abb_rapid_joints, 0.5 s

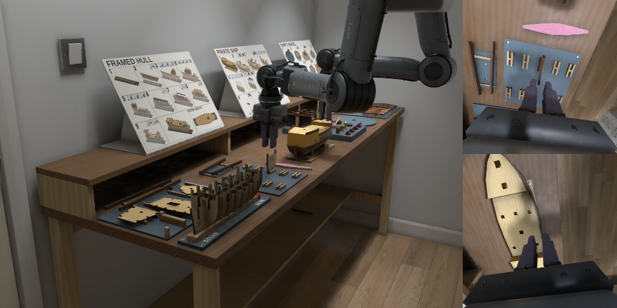R joints -22 -3 6 120 -2 -98 -94, 302 -271 942, 0 0 -100, -100 1 0, 16. L joints 2 3 -41 95 36 -96 94, 371 54 910, 0 1 -100, -100 0 0, 16. Torso joints 774. Base. Camera -215 1296 1277, 48 -83 -28, -86 -50 -1
T_ROB_R: MoveAbsJ [-22.0,-3.2,6.3,120.3,-2.3,-98.2,-94.3], vmax, fine, tool0;
T_ROB_R: g_MoveTo 16.0;
T_ROB_L: MoveAbsJ [2.2,3.2,-40.8,95.2,36.3,-95.8,94.4], vmax, fine, tool0;
T_ROB_L: g_MoveTo 16.3;
Set_torso [773.8];
Set_base [0.0,0.0,0.0];

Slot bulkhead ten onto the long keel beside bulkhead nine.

T_ROB_R: MoveAbsJ [-21.9,-3.3,6.3,120.3,-2.3,-98.2,-94.3], vmax, fine, tool0;
T_ROB_L: MoveAbsJ [2.5,2.9,-41.1,94.7,36.1,-95.8,94.3], vmax, fine, tool0;
Set_base [0.0,0.1,0.0];
